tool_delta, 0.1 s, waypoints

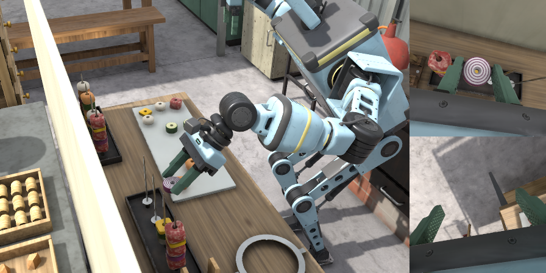R 108 612 1542, 0 100 0, 20 0 -98, 110. L -56 634 698, -65 70 -28, -40 -1 91, 44. Base. Camera 848, 1 59 81, 100 -2 0

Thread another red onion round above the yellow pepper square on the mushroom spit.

R499499500 L509498516500499500499 B500500500
